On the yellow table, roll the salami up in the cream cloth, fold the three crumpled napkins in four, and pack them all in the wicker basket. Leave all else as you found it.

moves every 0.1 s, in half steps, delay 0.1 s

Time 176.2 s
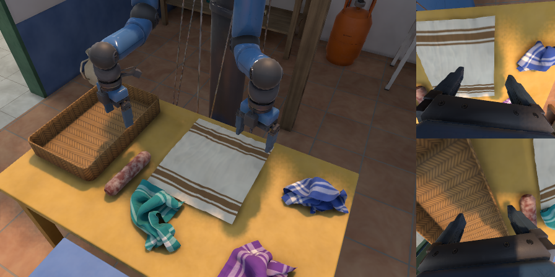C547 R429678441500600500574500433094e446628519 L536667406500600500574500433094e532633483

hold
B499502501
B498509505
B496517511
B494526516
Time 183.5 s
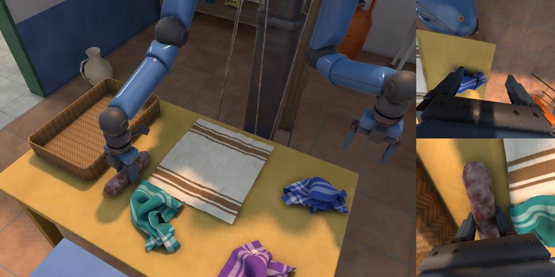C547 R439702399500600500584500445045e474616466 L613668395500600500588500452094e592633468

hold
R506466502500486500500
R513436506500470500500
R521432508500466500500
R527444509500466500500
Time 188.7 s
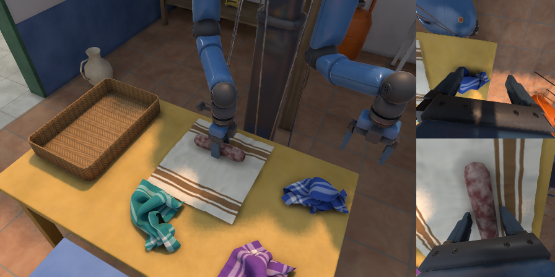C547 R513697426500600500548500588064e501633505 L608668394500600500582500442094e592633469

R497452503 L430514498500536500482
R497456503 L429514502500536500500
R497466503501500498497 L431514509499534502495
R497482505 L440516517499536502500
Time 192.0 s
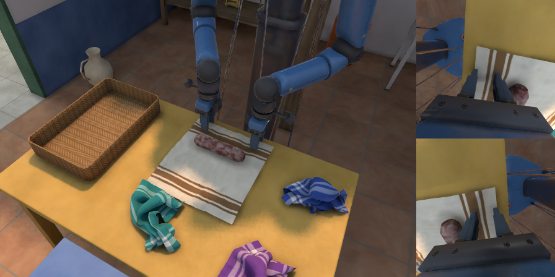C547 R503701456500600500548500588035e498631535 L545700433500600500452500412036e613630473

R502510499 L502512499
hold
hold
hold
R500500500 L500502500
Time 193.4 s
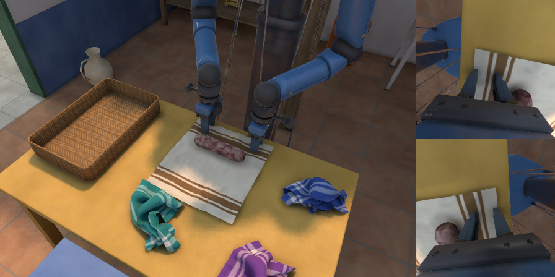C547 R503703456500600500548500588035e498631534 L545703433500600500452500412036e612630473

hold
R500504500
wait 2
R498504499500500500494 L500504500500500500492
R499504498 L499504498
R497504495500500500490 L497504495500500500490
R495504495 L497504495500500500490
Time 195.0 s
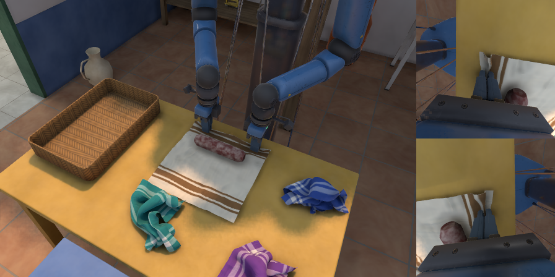C547 R502703453500600500548500588005e498631532 L544703430500600500452500412006e610631472

hold
R497504497 L499504496
hold
R498506499
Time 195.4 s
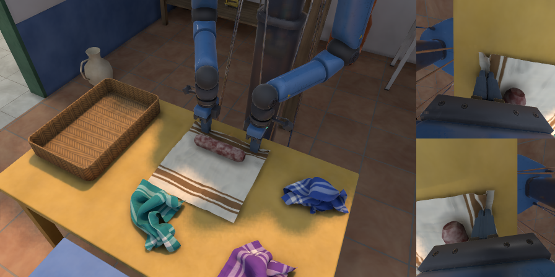C547 R501703453500600500548500588002e499632531 L543703430500600500452500412005e609631472

hold
L500506500
hold
hold
R503498505 L503498503
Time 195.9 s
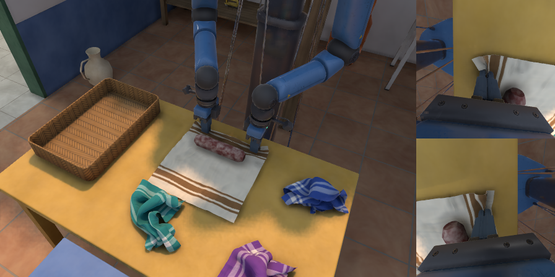C547 R501703452500600500548500588002e499631531 L543703430500600500452500412005e609631472

R505490512 L508490508
R509488519 L510488517500502500495
R512492524 L512492524
R514494526 L516494527
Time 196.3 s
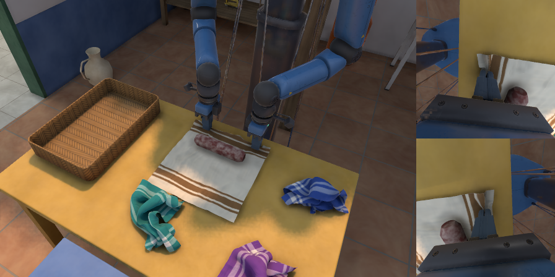C547 R503702456500600500548500588002e498631535 L545701433500600500452500412004e613630474

R512492524 L514492524
R509490515 L509490515
R505486505 L503488505
R500480500 L498480499
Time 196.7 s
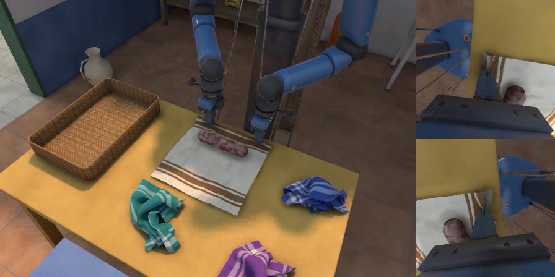C547 R505699460500600500548500588002e497630538 L547699436500600500452500413002e617629475

R497476495 L497476497
R495476495 L497474495
R496476493 L496476491
R495478488 L493478486
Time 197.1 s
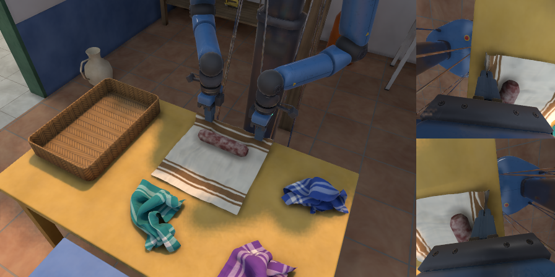C547 R504694458500600500548500588002e497630538 L547694435500600500452500412002e616629475

R492480483 L490480483
R491482481 L490482483
R491486485 L493486486
R494494492 L496494493
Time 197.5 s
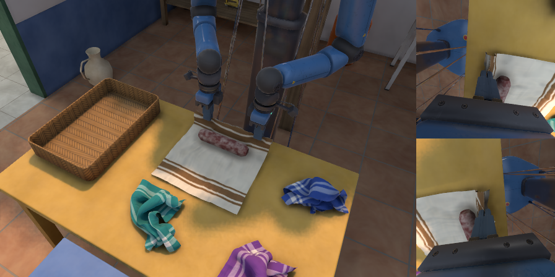C547 R502690455500600500548500588002e498631534 L545690432500600500452500413002e613630474

R499498498 L499498498
hold
hold
hold
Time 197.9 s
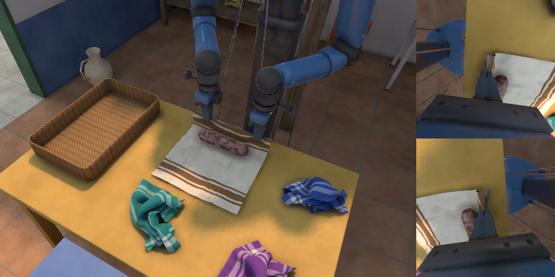C547 R502690454500600500548500588002e498631534 L545690431500600500452500413002e612630474

hold
R496496493502500501500 L497498495501498498500
R493494486504500499500 L493494488503498497500
R491494481505500497500 L489492480505500497500
R487492478505500497500 L486492476505500497500
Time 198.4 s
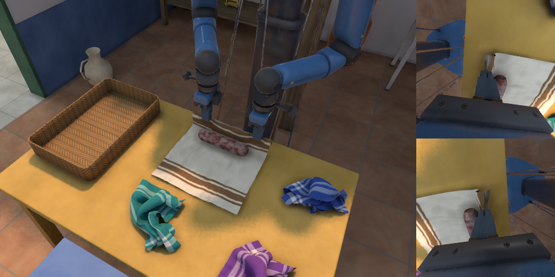C547 R501689452501600502548498588002e499632530 L544689429501600502452502412002e609631472

R486492476505500497500 L486494476505500497500
R486494476504500499500 L486494476505500497500
R486496476504500499500 L488496476505500497500
R487498478505500497500 L489498479505500497500
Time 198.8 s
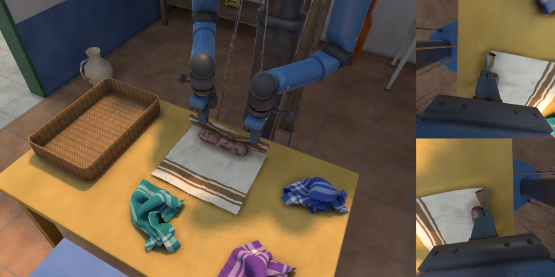C547 R498688447502600506548494588002e499633522 L540688424503600506452507412002e601633468

R489500479505500497500 L487500478505498497500
R487500478505500497500 L487500478505500497500
R488500476505500497500 L487502478505500497500
R488502476507500498500 L487502478505500495500
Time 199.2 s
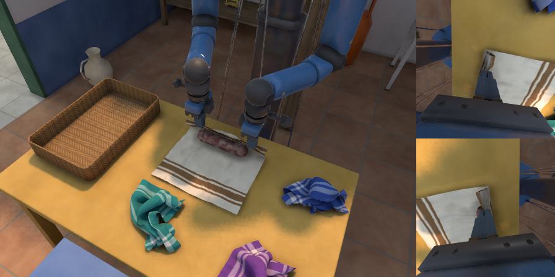C547 R495688442505599510548489587002e499633515 L538688419506599510453511413002e595633463

R487502478507500498500 L489502479507500496500
R489502479505500495500 L489502479507500498500
R489504479505500495500 L489504479505500497500
R489504480507500496500 L489504479507500496500
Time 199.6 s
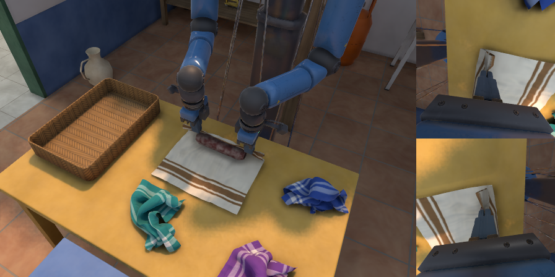C547 R493688437508599515547483587002e498633506 L535689414508599515453517413002e589633458

R489506480509500496500 L489506479507500496500
R489508479509500496500 L489508479507500496500
R489510479507500496500 L489510480510500494500
R491512481507500496500 L488512482510500494500
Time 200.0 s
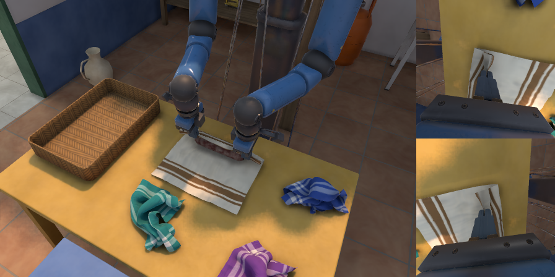C547 R490690432511597521546476585002e496632498 L533690409512597521454524414002e583632451

R490516485509500496500 L490516483507500496500
R491518487509500496500 L493518486507500496500
R495518488507500496500 L495518488507500496500
R496518491505500495500 L496518491507500496500
